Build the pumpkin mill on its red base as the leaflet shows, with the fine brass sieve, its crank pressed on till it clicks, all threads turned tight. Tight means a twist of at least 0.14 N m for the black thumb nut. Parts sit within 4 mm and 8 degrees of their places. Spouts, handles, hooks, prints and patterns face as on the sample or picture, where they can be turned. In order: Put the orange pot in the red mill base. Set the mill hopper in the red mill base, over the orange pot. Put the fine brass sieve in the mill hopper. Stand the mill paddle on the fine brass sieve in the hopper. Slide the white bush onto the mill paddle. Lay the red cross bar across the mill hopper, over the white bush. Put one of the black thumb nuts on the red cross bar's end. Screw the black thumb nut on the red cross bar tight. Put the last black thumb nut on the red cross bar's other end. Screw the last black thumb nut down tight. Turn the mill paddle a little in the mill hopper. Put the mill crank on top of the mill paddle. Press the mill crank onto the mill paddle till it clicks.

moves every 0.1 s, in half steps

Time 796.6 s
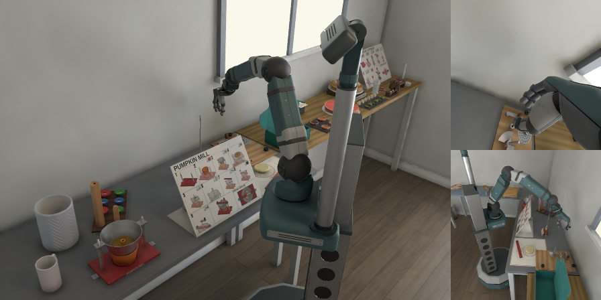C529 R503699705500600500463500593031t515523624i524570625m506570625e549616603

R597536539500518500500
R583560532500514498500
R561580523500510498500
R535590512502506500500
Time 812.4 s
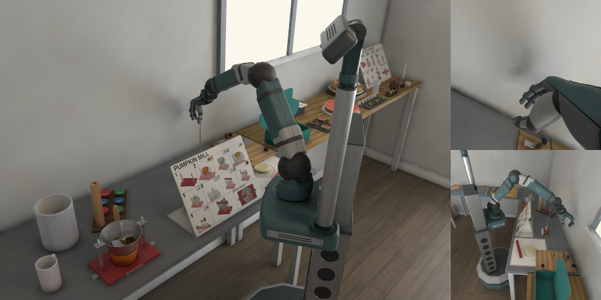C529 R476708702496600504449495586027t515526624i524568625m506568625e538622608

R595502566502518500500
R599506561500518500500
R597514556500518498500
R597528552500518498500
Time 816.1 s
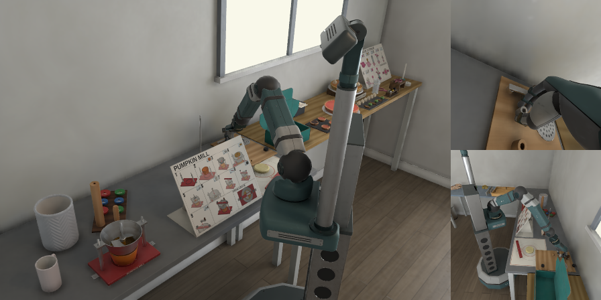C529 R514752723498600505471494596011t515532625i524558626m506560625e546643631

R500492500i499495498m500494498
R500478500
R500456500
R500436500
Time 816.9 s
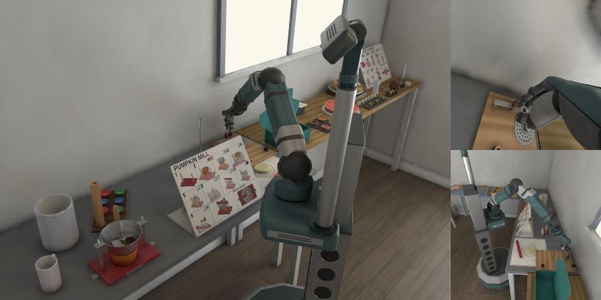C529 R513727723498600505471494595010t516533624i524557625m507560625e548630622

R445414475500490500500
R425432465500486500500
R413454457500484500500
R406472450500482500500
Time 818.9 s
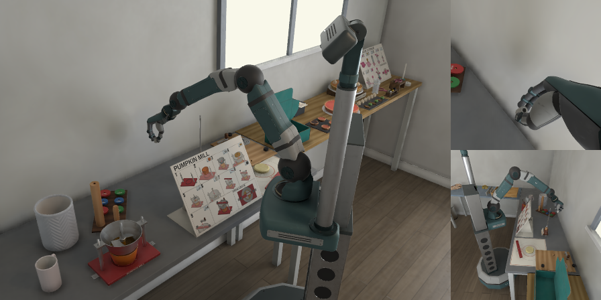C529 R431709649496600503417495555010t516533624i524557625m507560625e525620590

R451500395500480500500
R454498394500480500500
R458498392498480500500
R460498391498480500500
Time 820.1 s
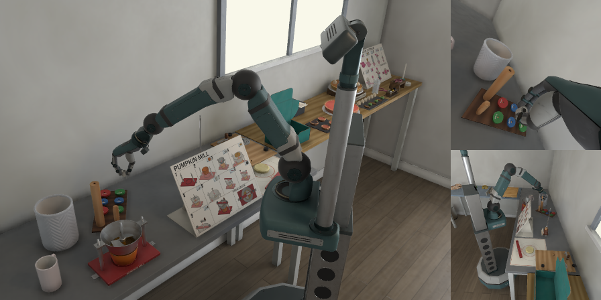C529 R412709580495600501401495513010t516533624i524557625m507560625e521617569

R501498384500480500500
R506498385500480500500
R512498384500480500500
R516498385500480500500
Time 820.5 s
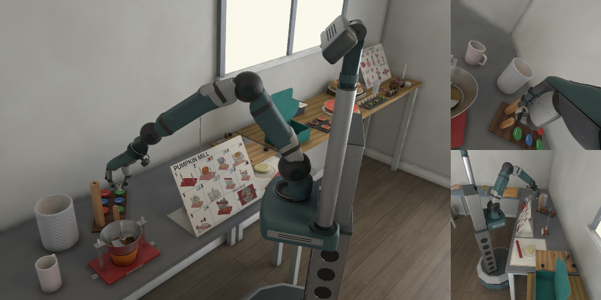C529 R413709556495600500400495497010t516533624i524557625m507560625e522616562

R520498385498480500500
R522500386498480500500i499496499m499493497
R525504392500480500500
R529508399500480500500
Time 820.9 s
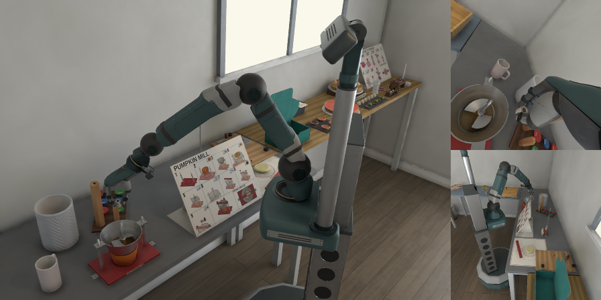C529 R417709532495600499402494482010t516533624i524558625m506559625e524615555

R525510422500486500500
R517512450500492500500
R510510474500496498500
R504506487
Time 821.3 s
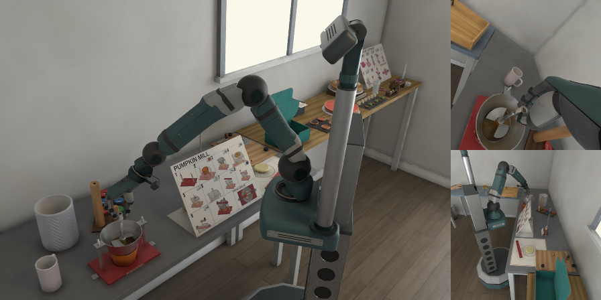C529 R421711521495600499403495474010t516533624i524558625m506559625e524615551

hold
hold
R500506498496502503500
R500514498
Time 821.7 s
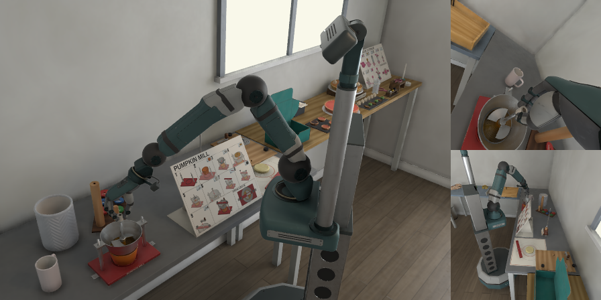C529 R421712520495600498403494475010t516533624i524558625m506559625e524615551

R500518498496502503500
R500518500
R500522500
R500526500t499510497
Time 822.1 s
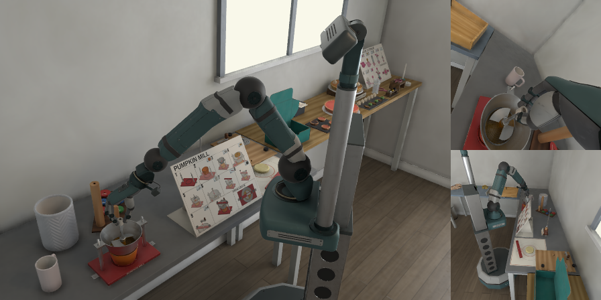C529 R421716519493600497403493476010t516533624i524558625m506559625e522616551

R500532500
R500536502
R500538502
R500538500
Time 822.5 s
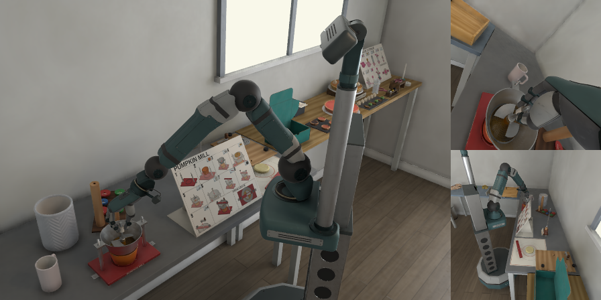C529 R421724520493600497403493476010t515533624i524557625m506559625e519619550

R500534500500500500500
R500528500
R500514502
R500504502
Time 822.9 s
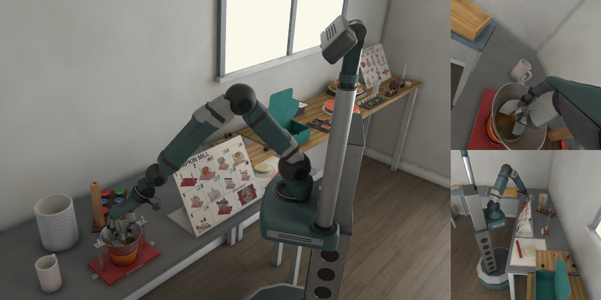C529 R421729520493600497403493476010t515533624i524557625m506559625e516621549

hold
R500500500
E502501
E519512
E547532
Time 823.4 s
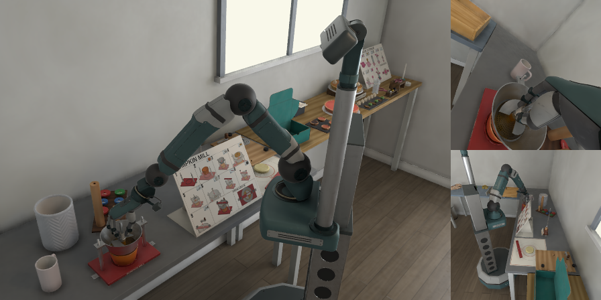C529 R421729520493600497403493476010t515533624i524557625m506559625e516621549

R500500500 E577551
E593562
E587558
E561541
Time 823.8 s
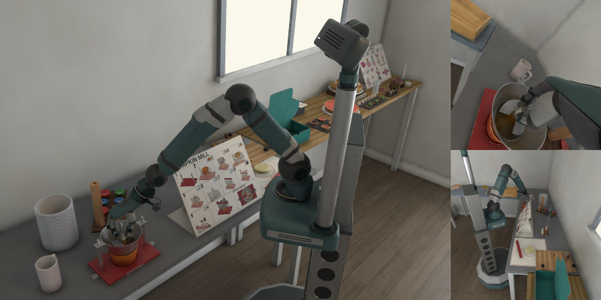C529 R421729520493600497403493476010t515533624i524557625m506559625e516621549

hold
hold
hold
hold
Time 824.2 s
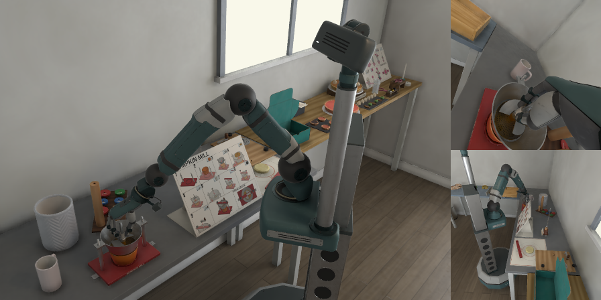C529 R421729520493600497403493476010t515533624i524557625m506559625e516621549

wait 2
Rt500508498m500494498
Rt500503499i500498499m500498499
Rt500499500i500501500m500501500
Rt500498500i500503500m500503500
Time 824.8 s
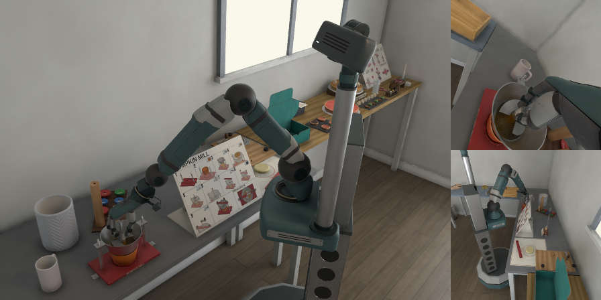C529 R421729520493600497403493476012t515532624i524558625m506560625e516621549

Rt500496500i500505500m500505500
Rt500492500i500511500m500509500
Rt500494500m500507500
Ri500506500
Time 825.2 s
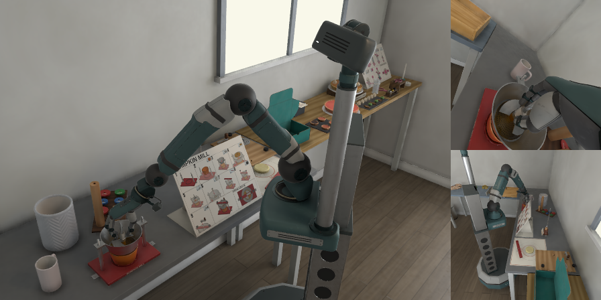C529 R421729520493600497403493476027t515526624i524567625m506568625e516621549

hold
hold
hold
R500486500
R500468500
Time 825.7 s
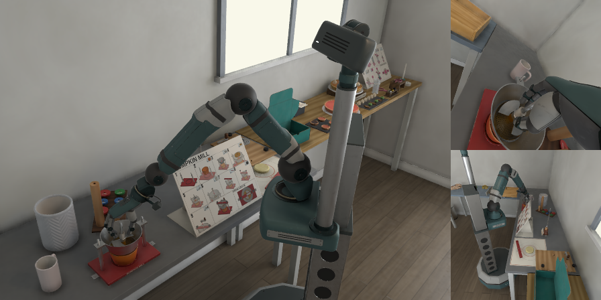C529 R421728520494600497403493476029t515525624i524569625m506569625e516621549

R500442500
R500420500
R496406499
R492400498
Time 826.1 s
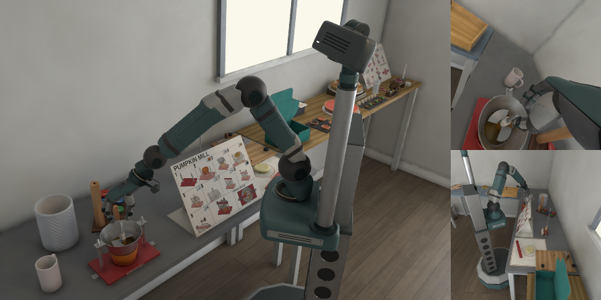C529 R421710519493600497403493476029t515525624i524569625m506569625e524616551

R483394495
R475392492
R469398491
R467406490
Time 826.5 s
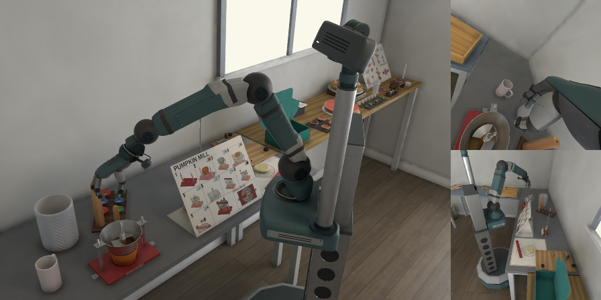C529 R415687518493600497403493476029t515525624i524569625m506569625e528613552

R473428492
R480454496
R490476499
R496492499
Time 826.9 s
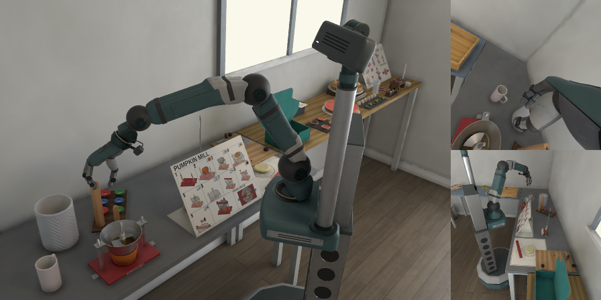C529 R412679517494600497403493476029t515525624i524569625m506569625e526614552

hold
hold
hold
B500500496
B500500488
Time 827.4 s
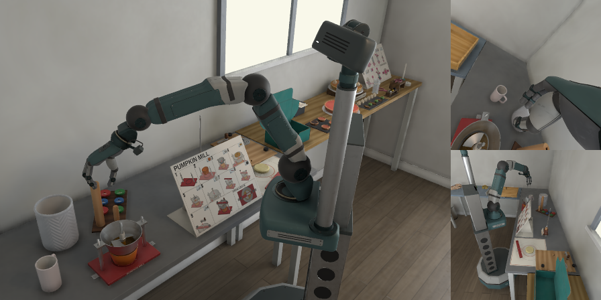C529 R411678517493600497403493476029t515525624i524569625m506569625e526614552

B500500478
R499500502 B500500469
R501500502 B500500460
R501500502 B500500451
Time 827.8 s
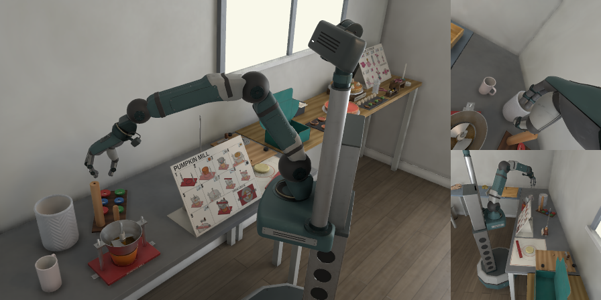C529 R408678536493600497401493487029t515525624i524569625m506569625e526614557

R500500502 B500500443
B500500437
R500500502 B500500431
B500500427
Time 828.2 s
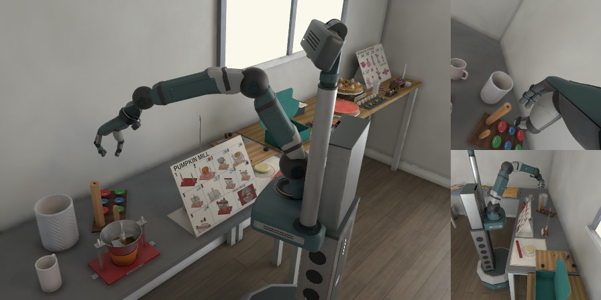C529 R407678570493600499400493507029t515525624i524569625m506569625e527614567

B500500423
B500500421
B500500419
R500500502 B500500419
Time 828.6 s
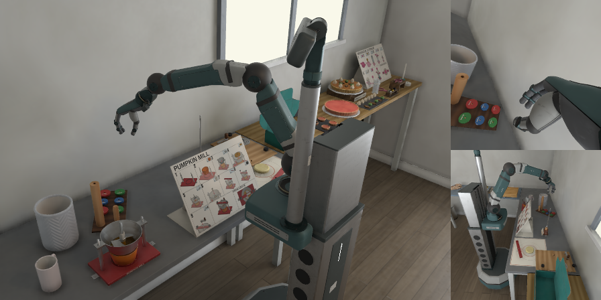C529 R415678612493600501405493530029t515525624i524569625m506569625e530614580

B500500420
B500500422
B500500426
B500500430
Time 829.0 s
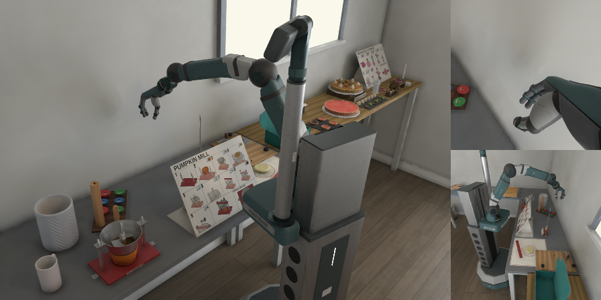C529 R431679648493600502414493551029t515525624i524569625m506569625e536614591

B500500436
B500500443
B500500450
R499500498 B500500458
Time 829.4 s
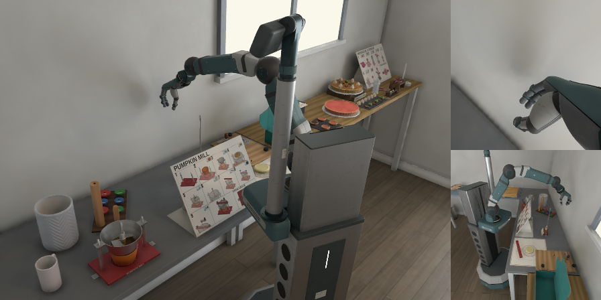C529 R448679672494600503424493565029t515525624i524569625m506569625e543614598

B500500467
B500500477
R502498499 B500500486
R500498497 B499500495
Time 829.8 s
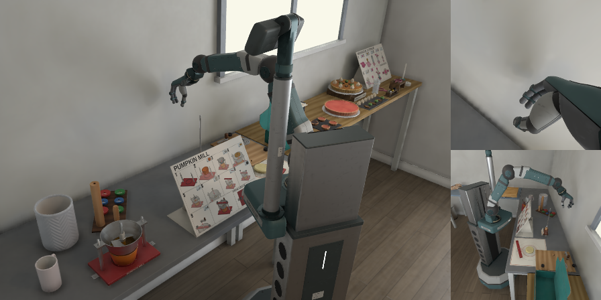C529 R455678680494600504428493569029t515525624i524569625m506569625e546614601

R499500498 B494500500
B485500501
B476500500
B467500500
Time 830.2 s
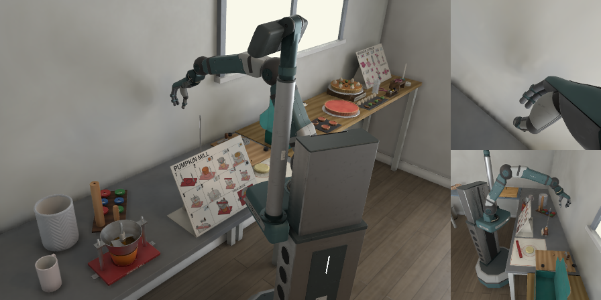C529 R457679672494600504428493569029t515525624i524569625m506569625e548614595

R502498499 B458500500
B451500500
B445500500
B440500500
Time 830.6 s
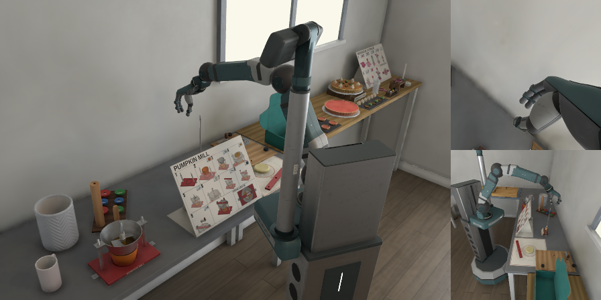C529 R463678655494600504428493569029t515525624i524569625m506569625e554614576

B435500500
B432500500
B431500500
B431500500
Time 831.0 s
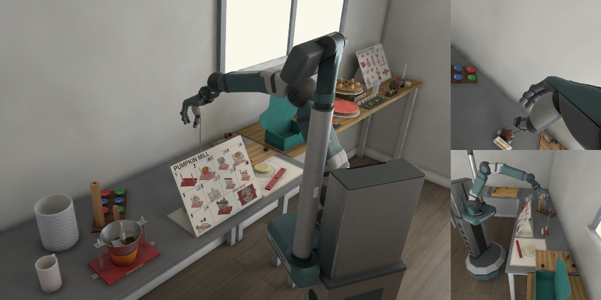C529 R472678627494600504428493569029t515525624i524569625m506569625e563614548

B432500500
B434500501
B437500501
B442500500
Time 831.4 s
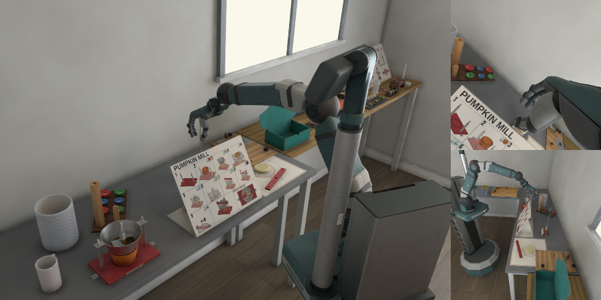C529 R481678596494600504428493569029t515525624i524569625m506569625e571614521

B448500500
B455500500
B463500500
B471500500
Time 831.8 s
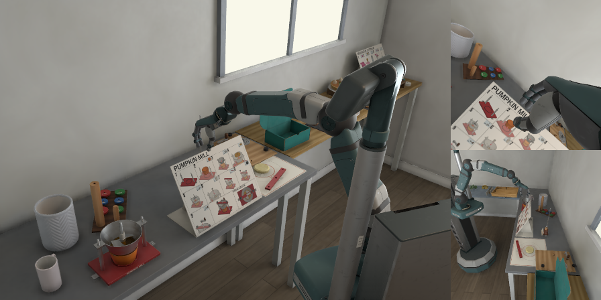C529 R487678579494600504428493569029t515525624i524569625m506569625e578614502

B480500500
B489500500
hold
hold
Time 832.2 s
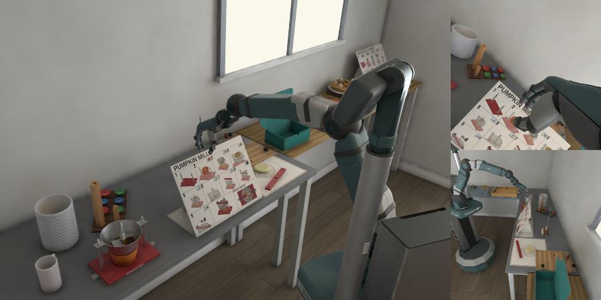C529 R488678575494600504428493569029t515525624i524569625m506569625e579614496

hold
hold
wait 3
Rt500496501i499506501m500496498
Rt500485502i497518502m499483486
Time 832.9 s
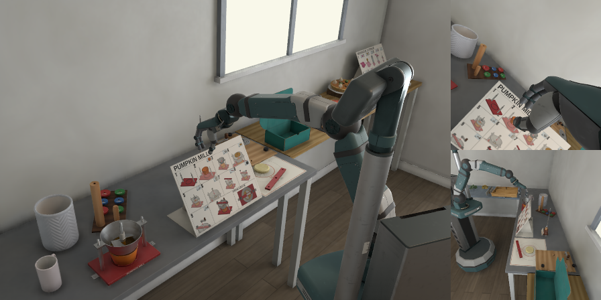C529 R488678575494600504428493569030t515524624i524570625m506569625e579614496

Rt500473501i495527501m499476469
Rt500469498i495530498m500479459
Rt500476497i494520496m501492467
Rm501498479
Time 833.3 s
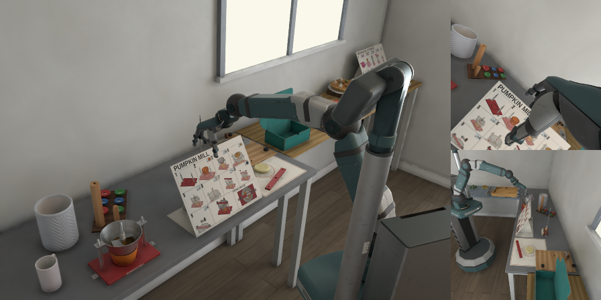C529 R488678575494600504428493569064t515493624i518602625m505543584e579614496

hold
hold
Rm500500498
R504500502t500511501i499488502
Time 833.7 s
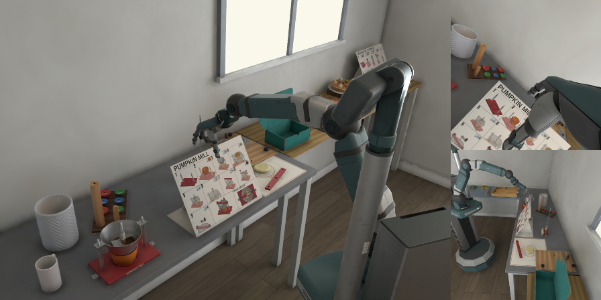C529 R488678575494600504428493569071t515488623i516605624m506543575e579614496

R517500504500502500500t500516500i499481496
R535500510502504499500t500515499
R559498520502506496500t500511494i500486485
R582498527500508494500t501512487i501492488
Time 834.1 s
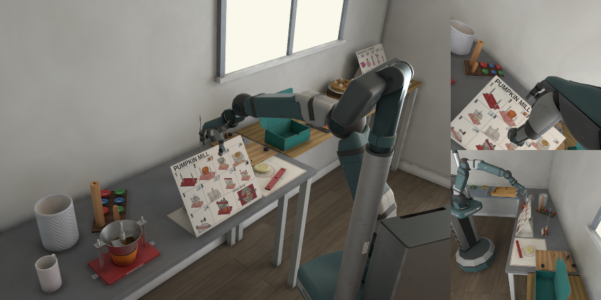C529 R496678577495600505430493571044t515505622i515584618m506544574e583612495

R595502531500510494500t501511485i500496493
R601504535503512495500t500504491i501498495
R602510542502512493500t500501497i500500499
R599518547502512493500t500503500i501495498m500500499
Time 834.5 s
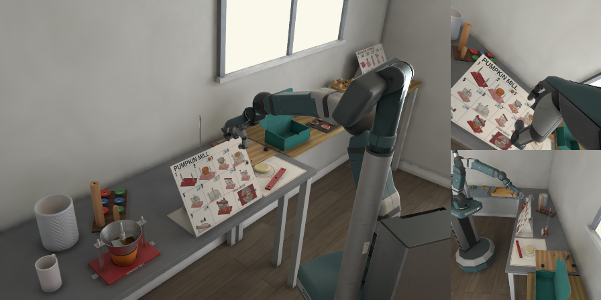C529 R516679584499600506436495577032t516514609i516578609m506544574e591609493

R595528553500514494500t500501499i499500500m501500500
R589534555500514494500t500505500i501495499m500500499
R582544562500512494500t500510496i501491496m500500497
R574554565500510494500t500500498i500501499m500500501
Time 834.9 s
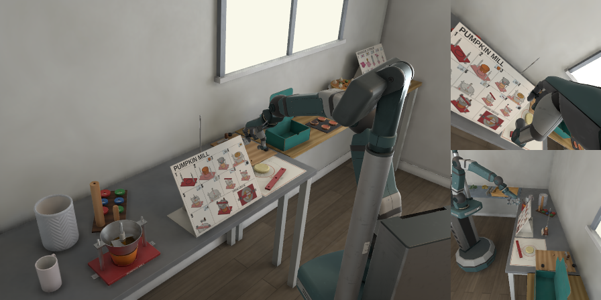C529 R533686594503600507443496582027t516517609i516575608m506544573e594610497

R566562567500510494500
R557566567500508494500t500494500m500500502
R547570567502508496500
R542576567500508497500
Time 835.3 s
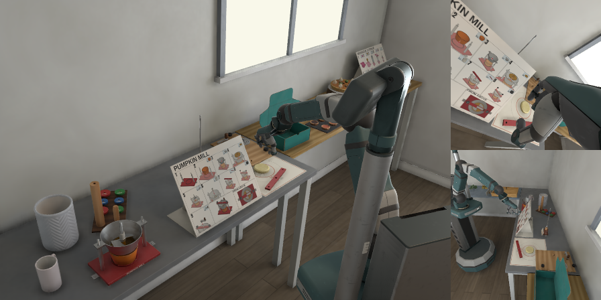C529 R547701610508599506449499586029t516517607i516577607m506544574e593615509

R537578568500506497500
R533578569502504496500
R532578568502504496500
R532578568500504497500
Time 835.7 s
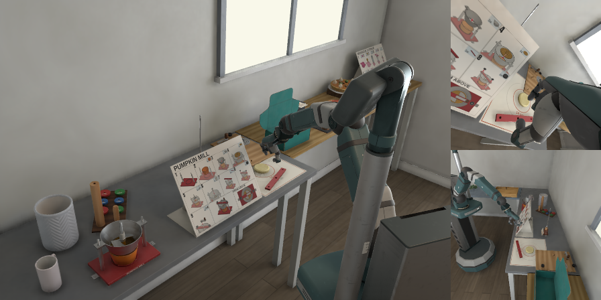C529 R553716623511599505452500588029t516516607i516578607m506544574e591626523

R532580568500504497500
R530580569500504497500
R529580567502504499500
R529578565502504499500
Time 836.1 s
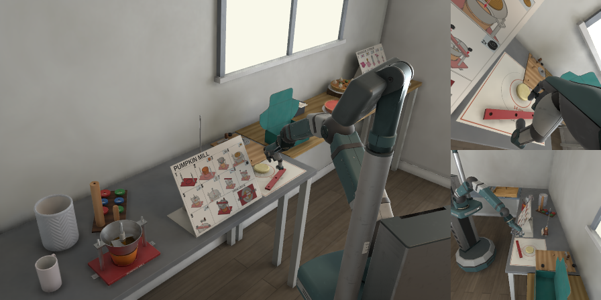C529 R561736639513599504456502590029t516516607i516578607m506544574e591642537

R527576559500502497500
R523568551
R514552535502500499500
R507534518
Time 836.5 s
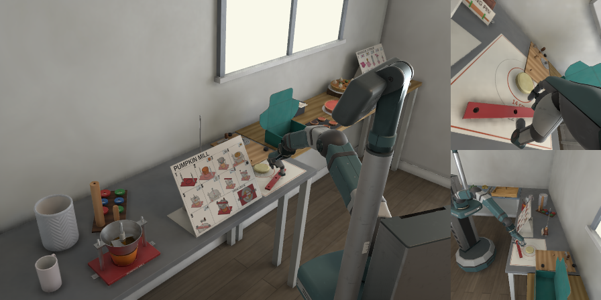C529 R566750650515599503457504590029t516516607i516578607m506544574e591658546

R504516507503500500500
hold
hold
hold
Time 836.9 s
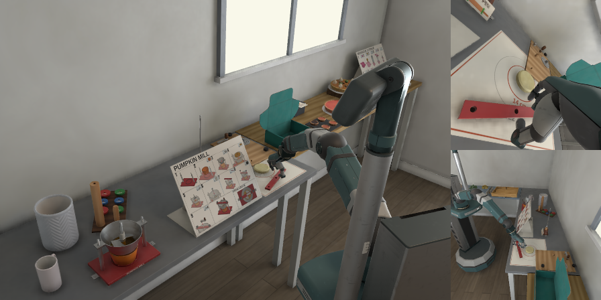C529 R566752651515599505457503590029t516516607i516578607m506544574e591660547

R502514499
R502530499
R502536499
R500530500
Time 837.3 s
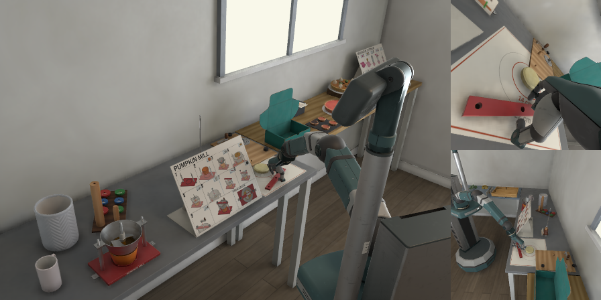C529 R566758651516599504457503590029t516516607i516578607m506544574e591663548

R499518498
hold
hold
hold
Rt501503499i501494500
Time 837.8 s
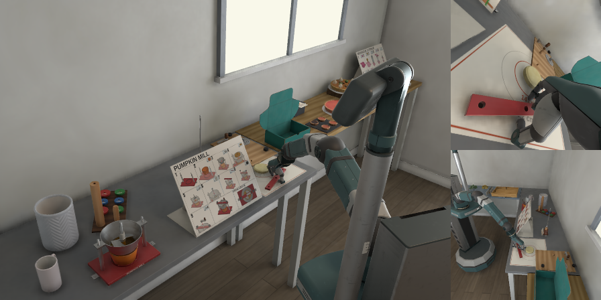C529 R566760651515599505457502590029t516516607i516577607m506544574e591664548

Rt501511499i501489500
Rt500506500i500498500
Rt500510497i501493497m500500498
Rt500499500i501496499m500500499
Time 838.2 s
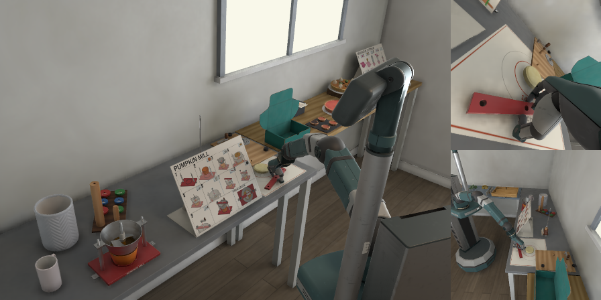C529 R566760651515599505457503590018t516524606i517571607m506544574e591664548

Rt501507498i502487496m500500498
Rt502514496i503483493m500500497
Rt502518493i503483491
R501500502498502501500i503485493m500500497
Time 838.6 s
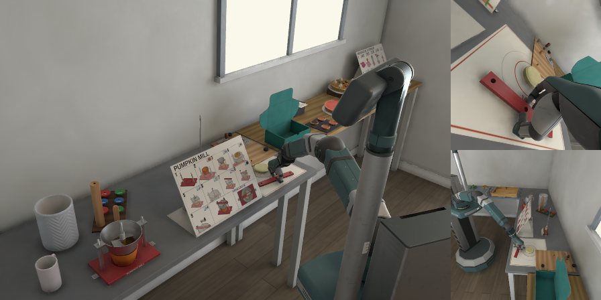C529 R566760651515599504457503590011t518528606i518564606m506544570e591664548

R503500500497512508500t501515494i503485494m500500497
R503500500495524515500t499510496i502488496m500500497
R502502499493534522500t499505497i501492497m500500497
R502502499492542528500t498501498i499496499m500500497
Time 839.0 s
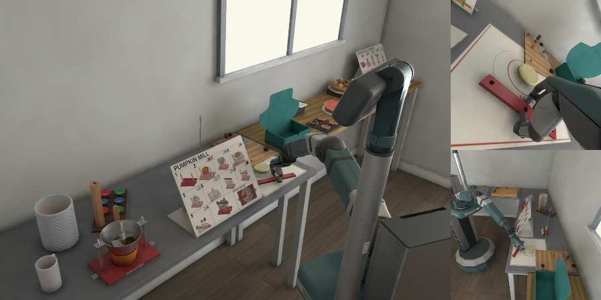C529 R566759650503600498476502597010t518528607i518564607m506544567e592664548

R502502499493548532500t499500498i500497499m500500497
R502502499496548535500t499499499i500497499m500500497
R502502499500548534500i500498499m500501499
R502502499503544534500t500499500m500501501
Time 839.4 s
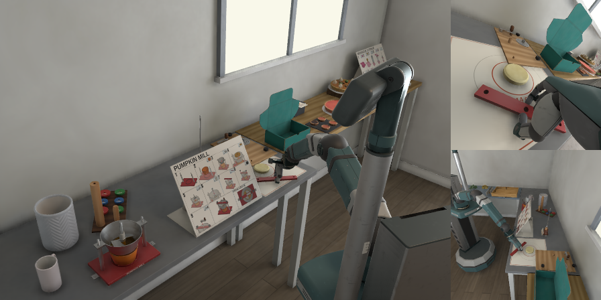C529 R565760650477597500510502599012t517526606i518564607m506544564e593662548

R503502500503538531500i500499500m500500503
R503502500504530526500t500499500m500499504
R502500499503518516500t500499500i500500501m500499504
Rm500500503
